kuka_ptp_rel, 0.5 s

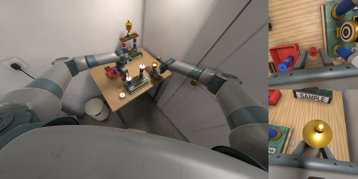R joints 64 24 -91 68 69 -39 4, 771 -69 19, 37 38 -85, 71 -70 0, 57. L joints 62 33 -82 83 68 -80 6, 644 211 29, -1 0 -100, -70 -71 0, 54. Torso joints 820. Base. Camera 124 12 729, 50 9 -86, 17 -99 0

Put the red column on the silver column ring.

R: GRIP(47.0)
L: PTP_REL {A1 -0.08, A2 -0.08, A3 0.04, A4 -0.31, A5 0.03, A6 0.05, A7 -0.25}
L: GRIP(13.7)
